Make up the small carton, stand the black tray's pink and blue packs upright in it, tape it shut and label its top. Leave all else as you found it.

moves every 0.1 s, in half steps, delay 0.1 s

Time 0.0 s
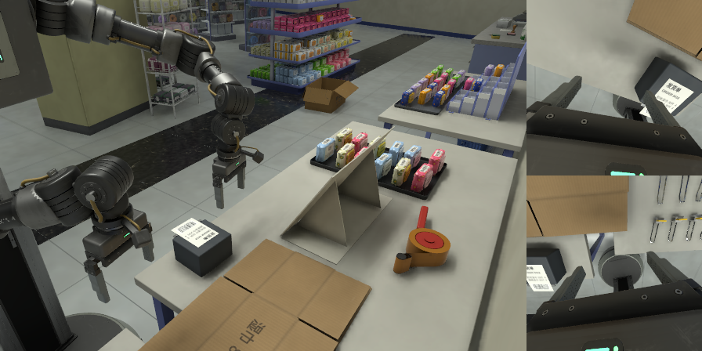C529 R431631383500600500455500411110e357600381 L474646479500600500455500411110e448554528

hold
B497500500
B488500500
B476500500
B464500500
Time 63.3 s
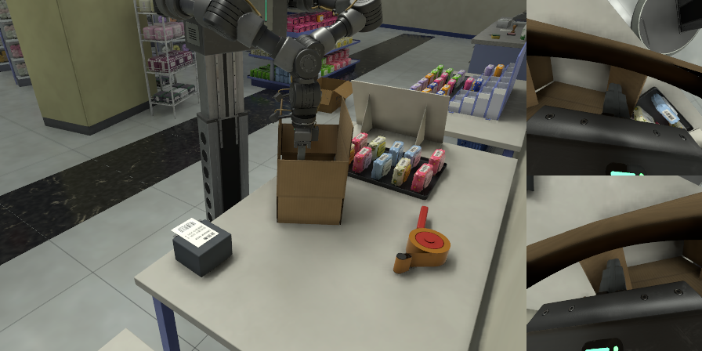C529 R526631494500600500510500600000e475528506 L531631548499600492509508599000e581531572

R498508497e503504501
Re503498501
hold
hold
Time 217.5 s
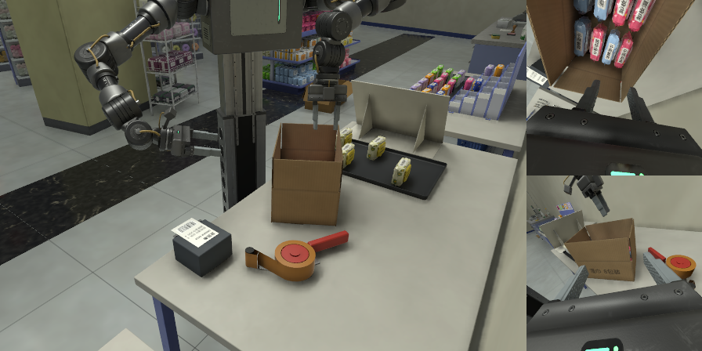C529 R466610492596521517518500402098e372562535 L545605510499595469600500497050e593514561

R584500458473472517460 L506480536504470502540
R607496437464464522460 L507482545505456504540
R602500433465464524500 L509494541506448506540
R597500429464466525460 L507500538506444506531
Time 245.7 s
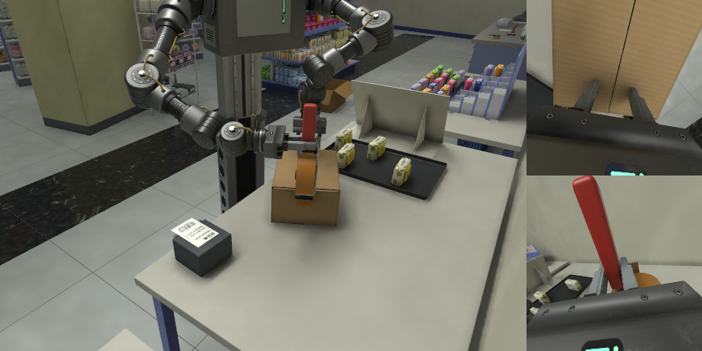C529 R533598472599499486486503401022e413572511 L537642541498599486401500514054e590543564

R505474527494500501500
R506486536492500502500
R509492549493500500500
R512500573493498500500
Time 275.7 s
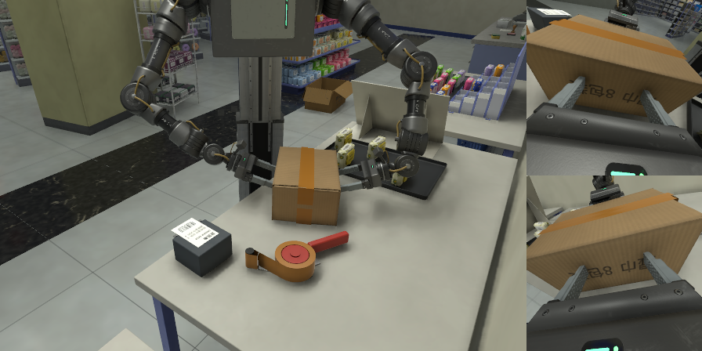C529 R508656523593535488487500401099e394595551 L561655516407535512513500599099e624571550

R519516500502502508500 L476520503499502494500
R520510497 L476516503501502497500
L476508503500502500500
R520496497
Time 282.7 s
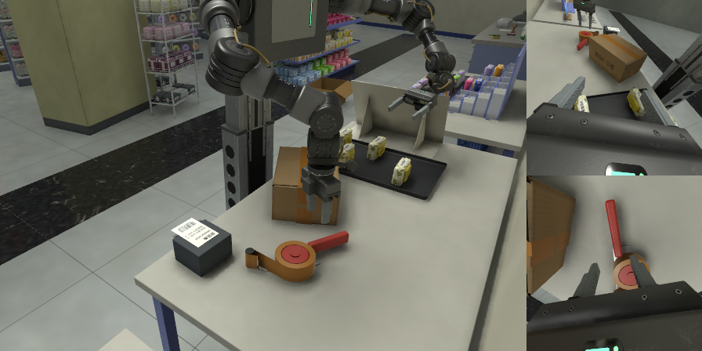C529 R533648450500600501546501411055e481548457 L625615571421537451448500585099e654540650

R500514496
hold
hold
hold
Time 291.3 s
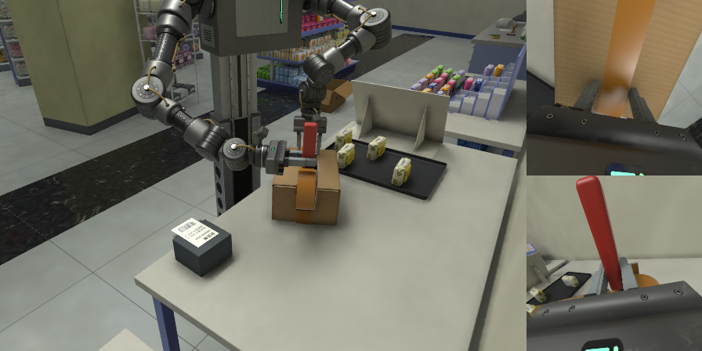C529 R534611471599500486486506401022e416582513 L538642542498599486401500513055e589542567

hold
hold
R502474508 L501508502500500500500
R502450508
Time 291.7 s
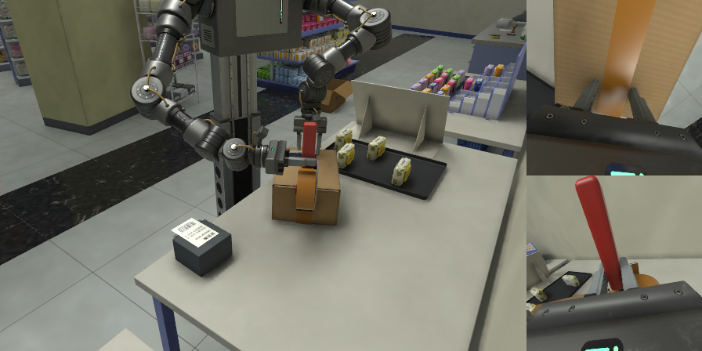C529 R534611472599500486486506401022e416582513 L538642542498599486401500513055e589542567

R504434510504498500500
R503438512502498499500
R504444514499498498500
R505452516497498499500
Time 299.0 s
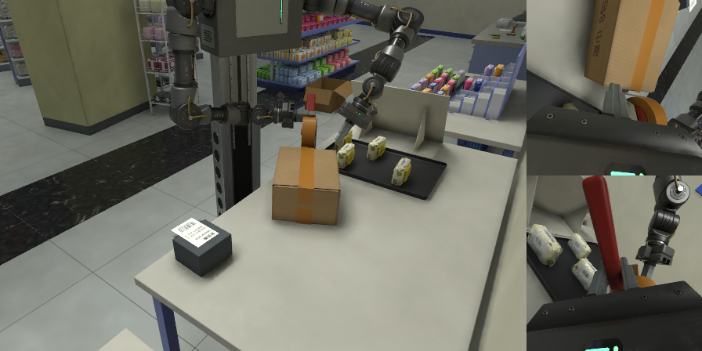C529 R550626592599500487493417445023e426616573 L564633551446580474416447511000e631545614

hold
L500502500
hold
L500500500
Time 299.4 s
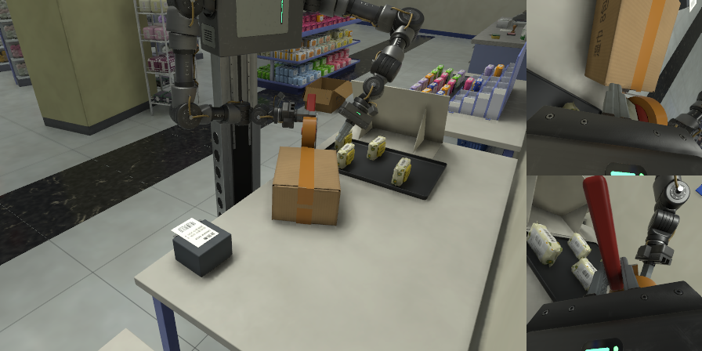C529 R550626592599500487493416446023e426616573 L565634551446580474416447511000e631545614

hold
hold
hold
R496482482508500498500
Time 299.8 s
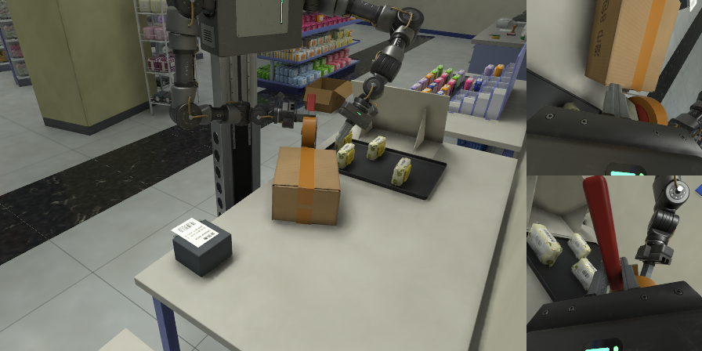C529 R550626592599500487493416446023e426616573 L565634552446580474416447511000e631545614

R495466465521500496500
R494460459527500495500
R495464461526500496500
R494468464526500496500
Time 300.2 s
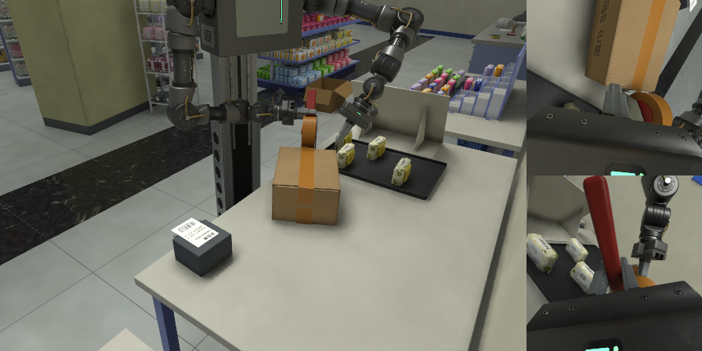C529 R549621587599500487491424435023e424615570 L565634551446580474416447511000e631545614

R495472465523500495500
R496484474514500496500
hold
hold
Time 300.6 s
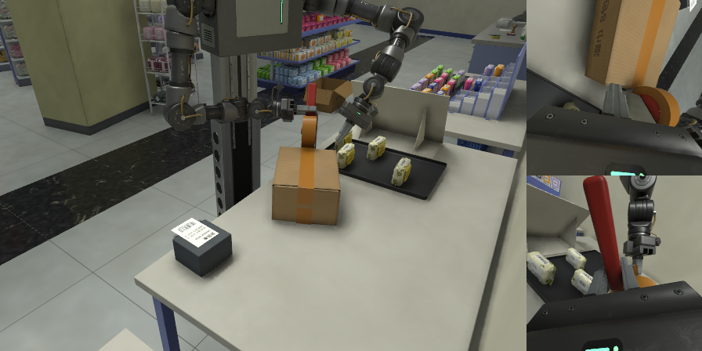C529 R549616582599500487490438422023e422614566 L565633552446580474416447511000e631545614

hold
R500492496504500500500
R500480496515500498500
R500464504521500496500
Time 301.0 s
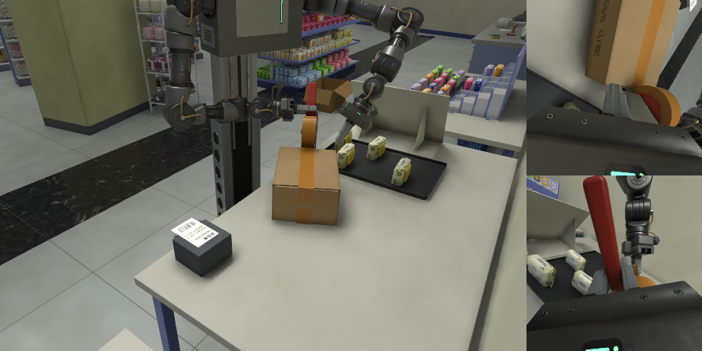C529 R549615581599500487489441420023e422614566 L565634552446580474416447511000e631545615

R501458513524500497500
R501468513517500497500
hold
hold
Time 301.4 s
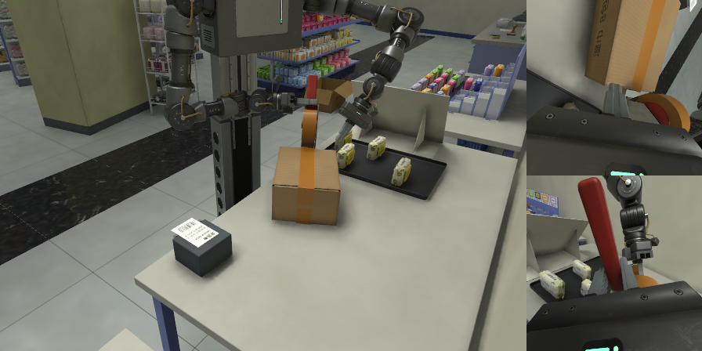C529 R549608583599500487488453413022e422615568 L565633551446580474416447511000e631545614

R499498498
hold
R499472494e505496485 L498480501
R499424479 L499442503
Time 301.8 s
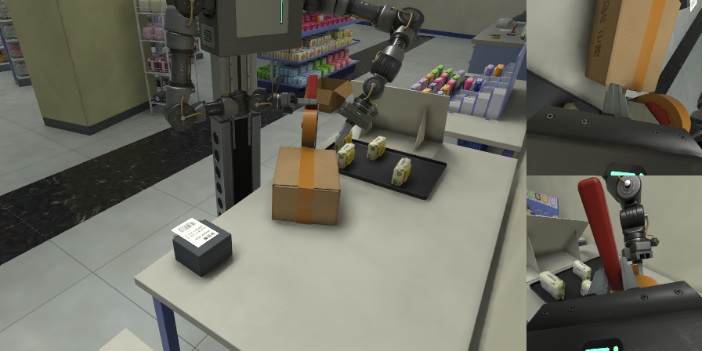C529 R549608582599500487488453412022e422615568 L565633551446580474416447511000e631545614

R498390454 L500432500
R492388430 L500458500
R484406404
R478426387
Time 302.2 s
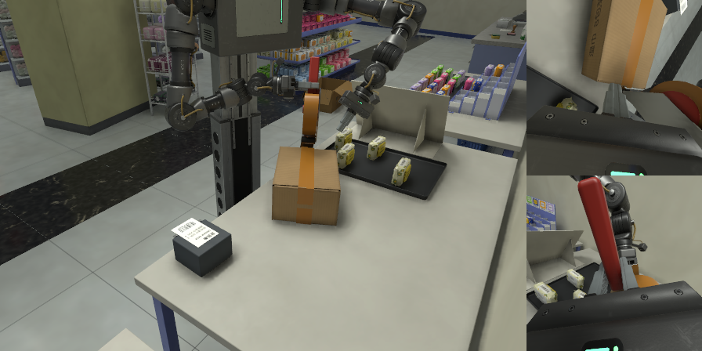C529 R547587570599500487488453412022e424611555 L565624552446580474416447511000e633539616

R471444377e469434357 L499500498
R468460374
R461472371
R455484373
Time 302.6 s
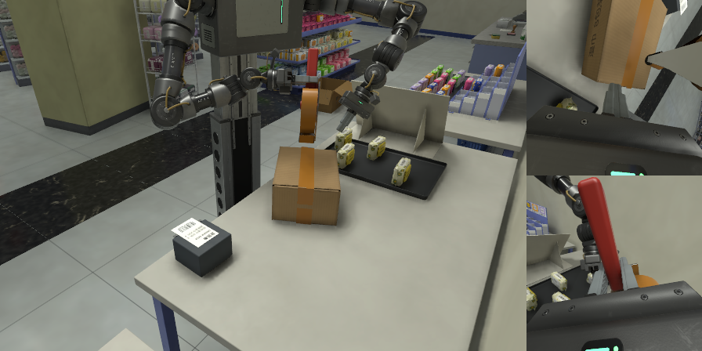C529 R542579548599500487488453412022e419601534 L565624551446580474416447511000e633539616

R446494374
R439502378
R429506384
R420512392e412416479
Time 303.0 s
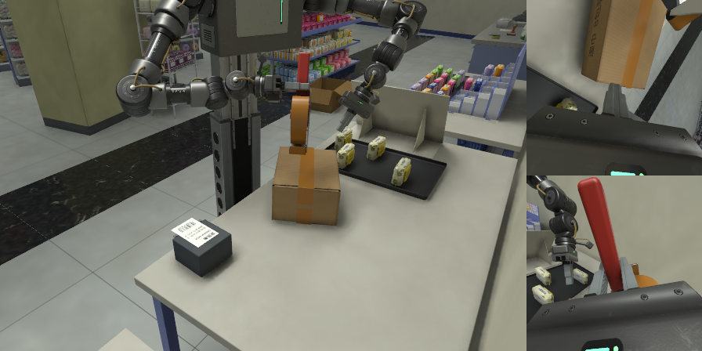C529 R529578520599500487488453412022e398578516 L565624551446580474416447511000e633539616

R410516400
R404518409
R398518415
R393518418
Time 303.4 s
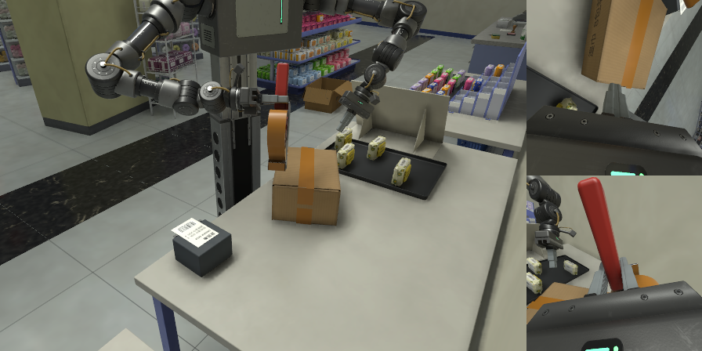C529 R513582503599500487488453412022e386566516 L565624551446580474416447511000e633539616

R397516416
R405516410
R428512420
R458508451
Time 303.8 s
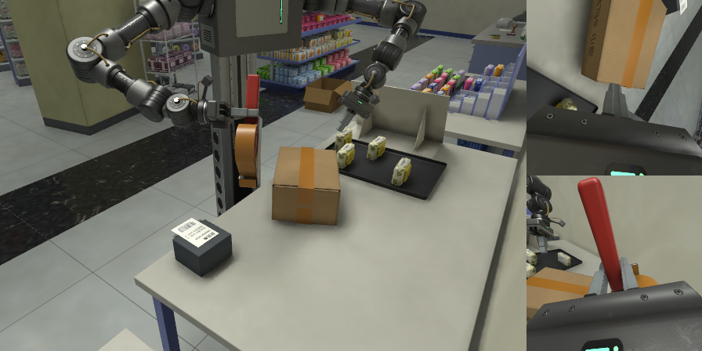C529 R493585485599500487488453412022e374556519 L565624551446580474416447511000e633539616

R486502481
hold
hold
hold
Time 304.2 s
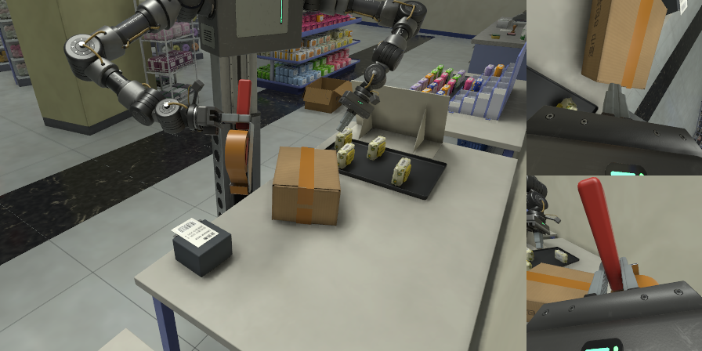C529 R490586481599500487488453413022e372554520 L565624551446580474416447511000e633539616

hold
hold
hold
L500498500
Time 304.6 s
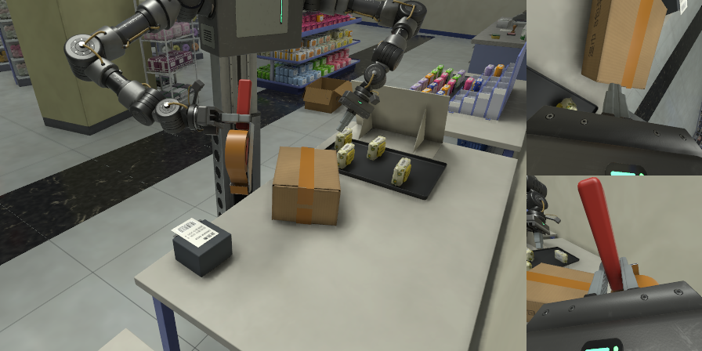C529 R490586481599500487488453413022e372554520 L565624551446580474416447511000e633539616

hold
hold
R500498500
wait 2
B501500501
B506500509
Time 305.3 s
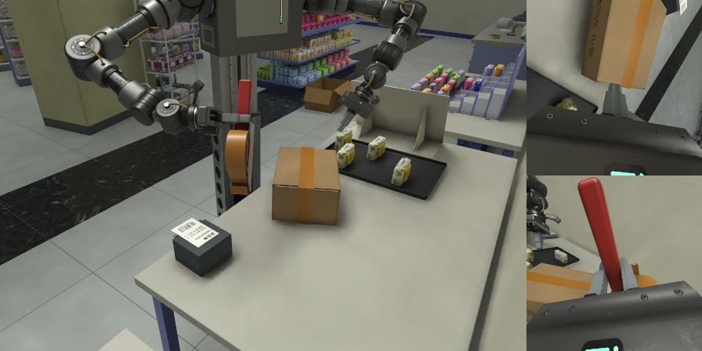C529 R490586481599500487488453413022e372555520 L565624551446580474416447511000e633539616

B516500525
R506498499 B528501540
L510504496 B537501547
B542501553
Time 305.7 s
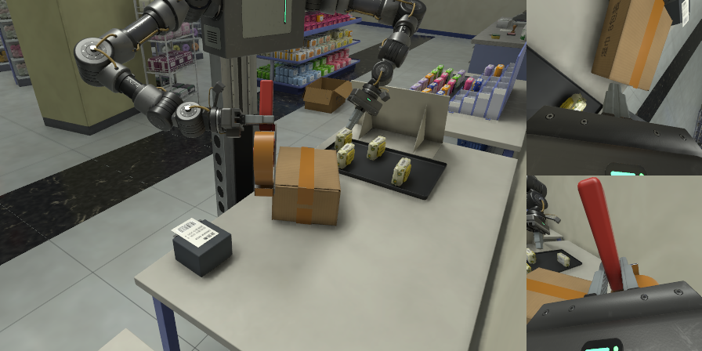C529 R509585476600499497497453412022e386554505 L577623554450581469415448502000e637539624

R506500499498498501500 B544501559
B542501559
L499498506 B535501551
B527500540
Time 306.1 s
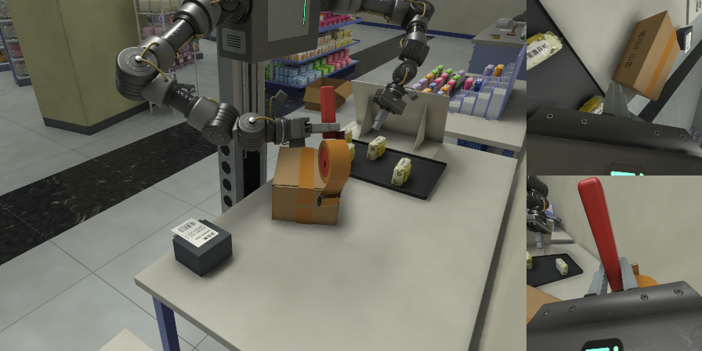C529 R549587468599500516514453413022e421554476 L601624557455580461416447487000e647539636

B516500523
R489496502 B506499511
R486496499499502498500 L490496499 B500499517
L491496501 B498499535
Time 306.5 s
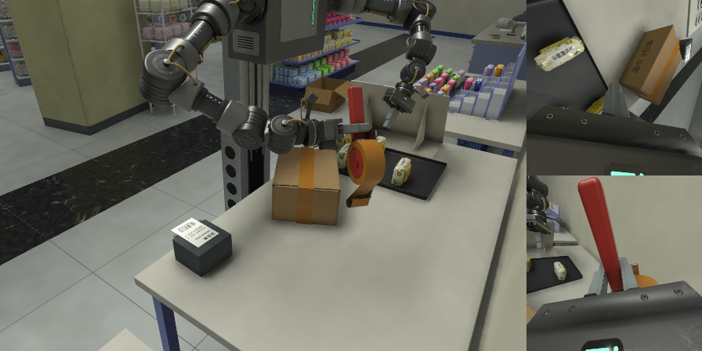C529 R563586468598500522519453414022e439554464 L609624560458580458417447481000e650539644

R501494506 L499498506 B499499553
B500499562
R513498506 B500499563
B500499554
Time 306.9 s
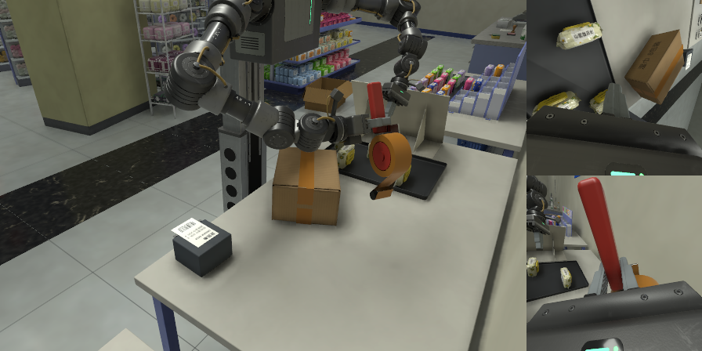C529 R582586479593500536531453417022e456554458 L614623576465580452421447469000e645539662

B500499539
R488498496 B500499520
L495498496
R495500496
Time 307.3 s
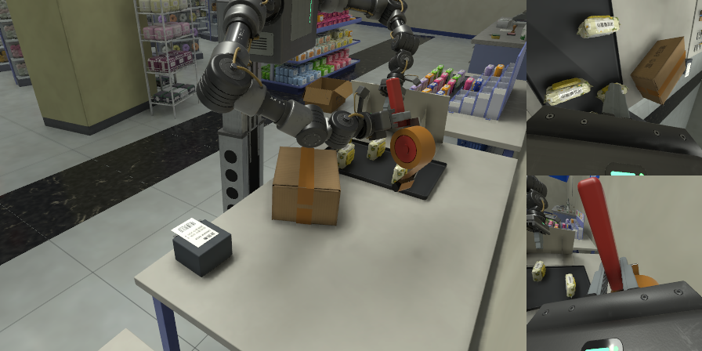C529 R594586487589500545539453421022e475555453 L616623588470580449424447462000e637539679

hold
hold
hold
R499496503
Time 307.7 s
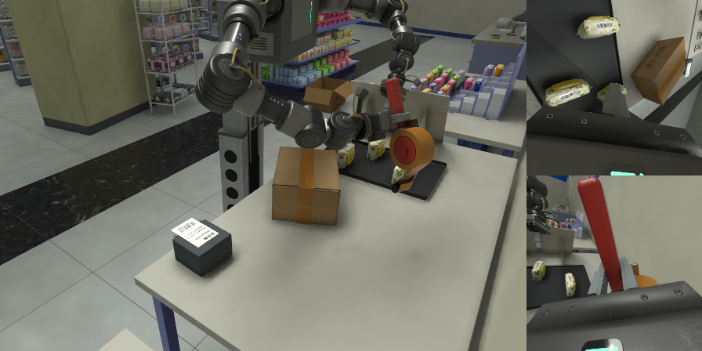C529 R594586487590500544539453421022e474554453 L617624587470580449424447462000e637539679

hold
hold
hold
hold
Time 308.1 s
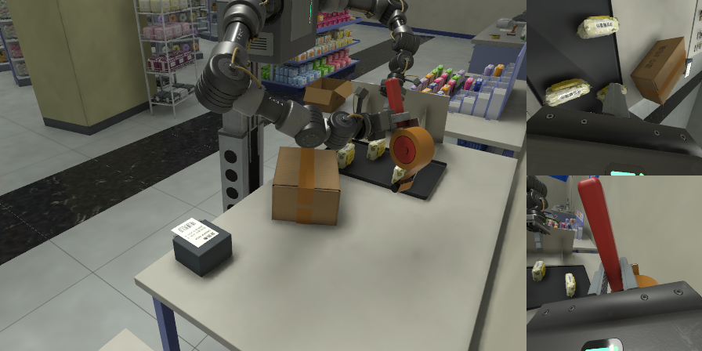C529 R594586487590500544539453421022e475554453 L617623587470580449424447462000e637539679

B500500500
R498504501 L498504501
R498516501e500518500 L498518501e500518500
R498534501e500536500 L500536500e500536500
R501548502e500548500 L500550500e500550500
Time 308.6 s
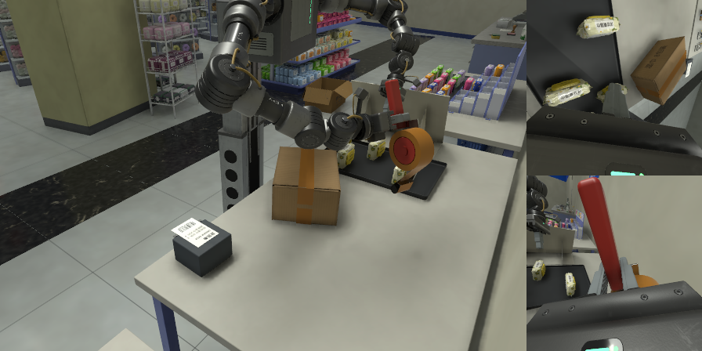C529 R594587487590500544539453421022e475556454 L616625587470580449424447462000e637541679

R502552499e501550502 L500554500e499552498
R500550500e501548502 L498552501e499548498
R498542501e500542500 L499544503e500544500
R499538503e499540498 L501540502e500542500
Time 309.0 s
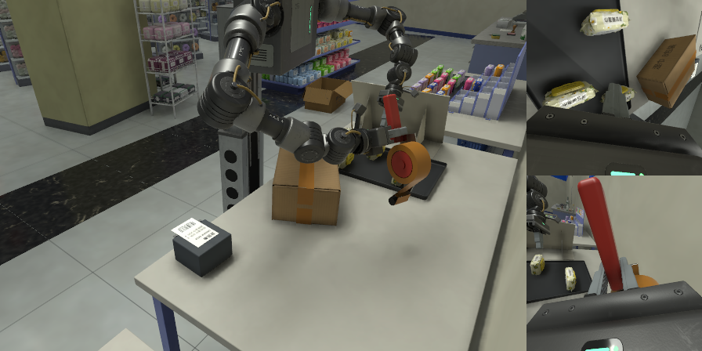C529 R594598487590500544539453421022e475565454 L616635587470580449424447462000e637551678

R499540503e500542500 L501542502e500544500
R499540503e500542500 L500540500e500542500
R500534500e499538498 L500536500e500538500
R500524500e496532498 L500526500e501530502
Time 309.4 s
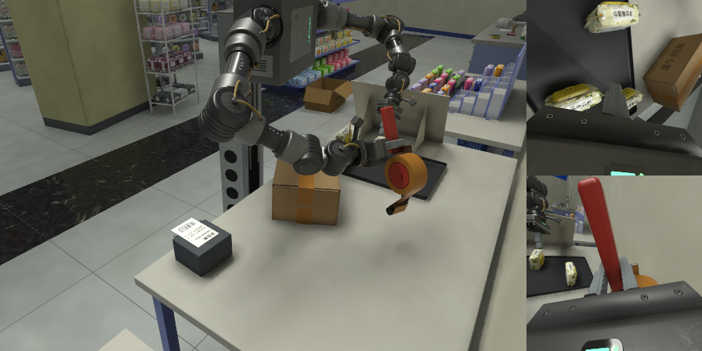C529 R594607487590500544539453421022e475574454 L617644587470580449424447462000e637559679

L498512501
hold
R498496501
hold
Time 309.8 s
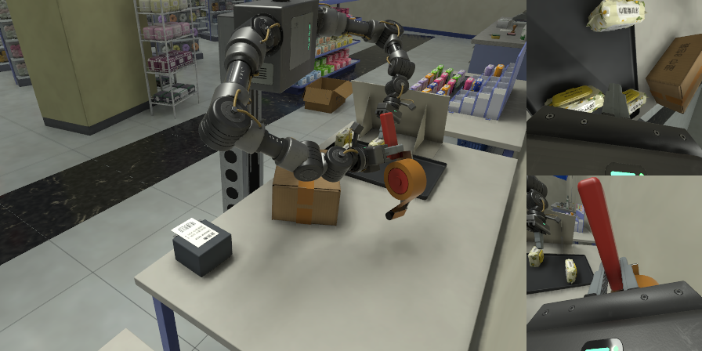C529 R594610487590500544539453421022e475578453 L617647587470580449424447462000e637563679

hold
R519530493486498523500
R537560487472496546500
R546576479463494558500
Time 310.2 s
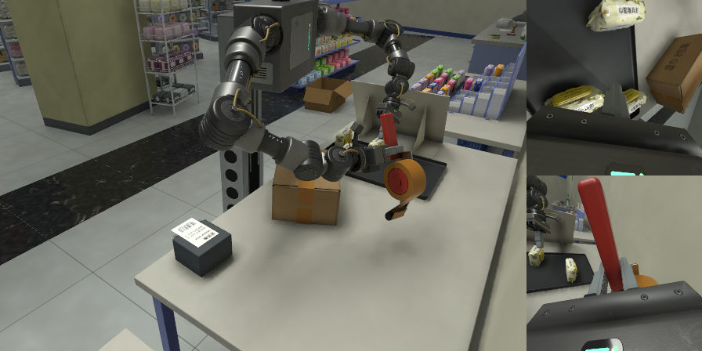C529 R596614486589511545544453423022e478576452 L616647587470580449424447462000e637563679

R545578477461494559500
R541576475461494559500
R539572476461494559500
R535572476462494561500
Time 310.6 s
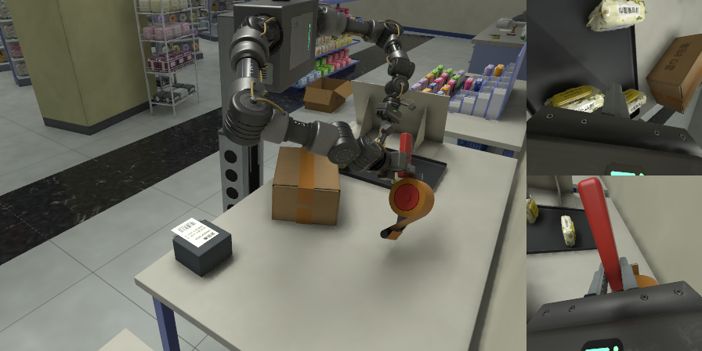C529 R605630481573555540566459437022e497572451 L617647587470580449424447462000e637563679

R534572475462494561500
R532574476462494561500e665470535
R530574477461494559500
R526574477459494560500
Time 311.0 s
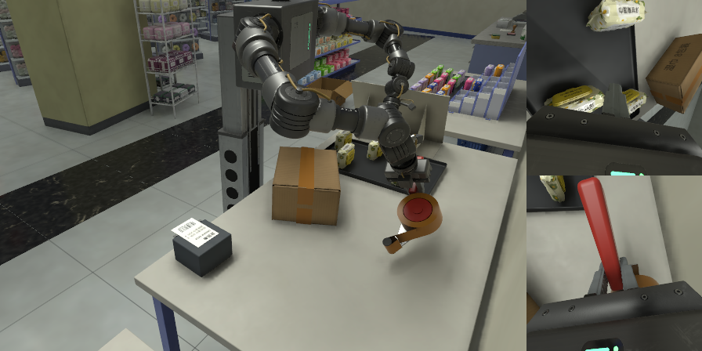C529 R611643477546585527581473447022e519569454 L617647587470580449424447462000e637563679

R520576479461494559500e685484610
R516578483470496547500e659500621
R513582487478498532500e628522628
R508582490485500521500e594544623
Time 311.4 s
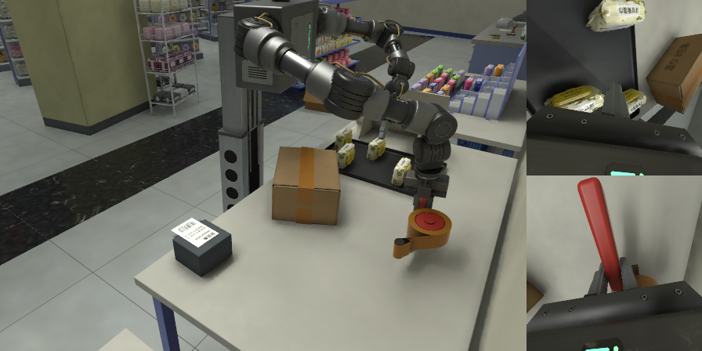C529 R616658473509599507589495455022e553566474 L617647587470580449424447462000e637563679

R503572493489500509500e557556597
R501554497e528550565
R499536498e514534543
R500518500e508518525
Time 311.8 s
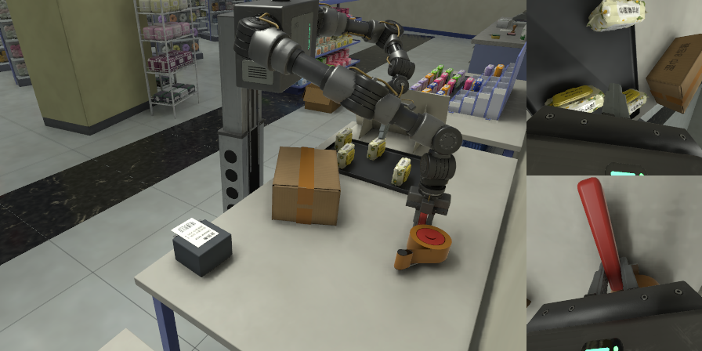C529 R617672471500600501589500455022e566575493 L617647587470580449424447462000e637563679

Re505506511
Re502502503
Re501502502
Re500500500
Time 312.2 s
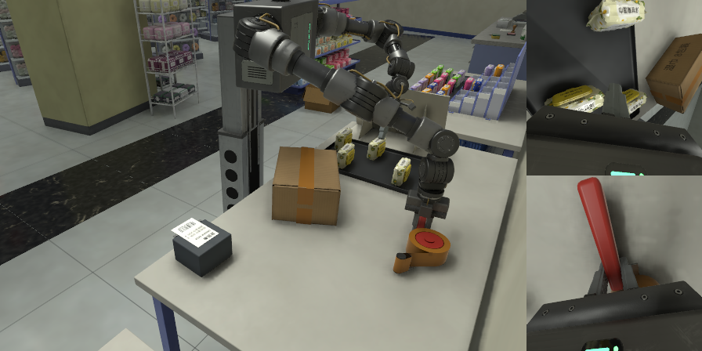C529 R617674472500600500589500455022e567578497 L617647587470580449424447462000e637563679

Re500500500
Re500500500
Re501502502
R500498500
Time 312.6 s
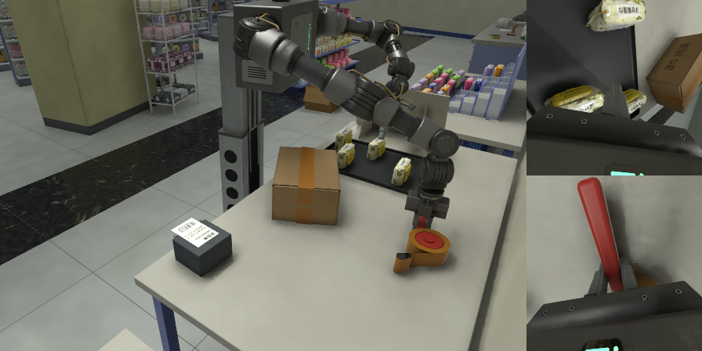C529 R617674472500600500589500455022e567578497 L617647587470580449424447462000e637563679

hold
hold
hold
R500498500497500499528 L500470500
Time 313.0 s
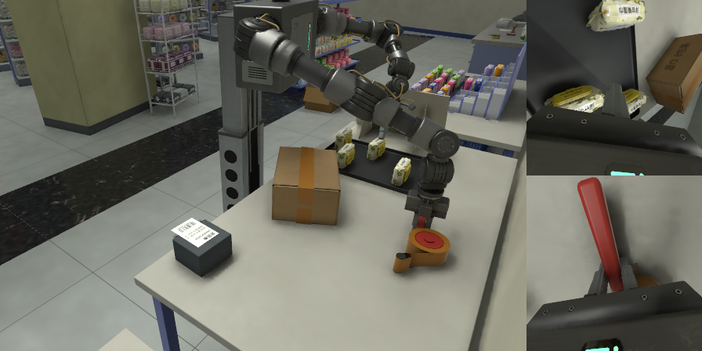C529 R617674472500600500589500455022e567577496 L617647587470580449424447462000e637563679

R500496500500500500500 L500442500
R499482498 L500424500
R499464498 L498428501
R501430497498500501500 L498452501
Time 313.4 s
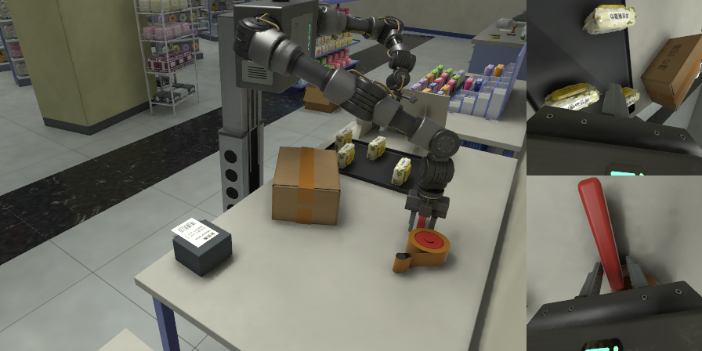C529 R617673472500600501589500455049e566577495 L617638587470580449424447462000e638558681

R500404500
R500392500 L500498500
R498402501e486426457
R500438500e495446480
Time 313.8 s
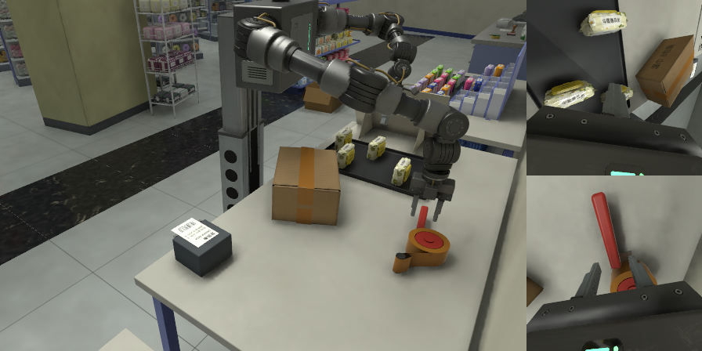C529 R617656471500600500589500455050e561565482 L616632587470580449424447462000e638555682

R498476501
hold
hold
hold
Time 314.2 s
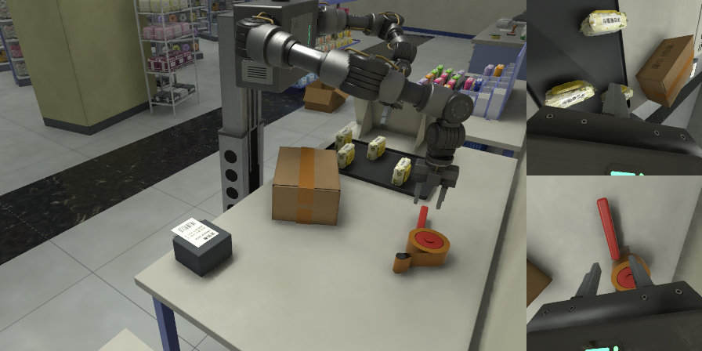C529 R617649471500600500589500455050e561558480 L617632587470580449424447462000e638555682

hold
hold
B499500496
B498500489
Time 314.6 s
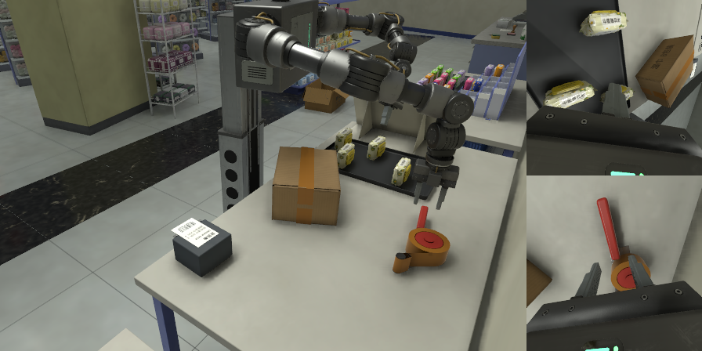C529 R617649471500600500589500455050e561558480 L617632587470580449424447462000e638555682

B497500479
R496498498 L498498497 B497500471
B495500463
R498500497 B494500455
